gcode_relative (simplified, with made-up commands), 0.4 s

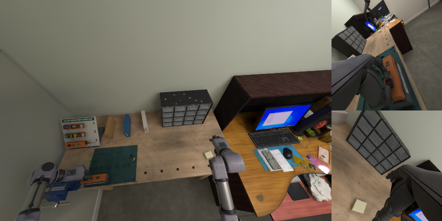R 445 -337 1108, 8 -22 -97, 100 -2 9, 96, tips 15 -12 123, 26 105 124, 5 106 125, -16 106 122, -40 102 103. L 378 497 973, 0 -4 -100, -21 98 -4, 7, tips 15 -30 109, 22 -59 109, 5 -45 63, -12 -43 56, -28 -40 51. Base. Camera 235 -7 1804, 61 -6 -79, -9 -100 0

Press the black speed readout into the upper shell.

T2 G91 G1 X0.6 Y-1.1 Z0.2 A0.0 B0.0 C0.0 S0.0
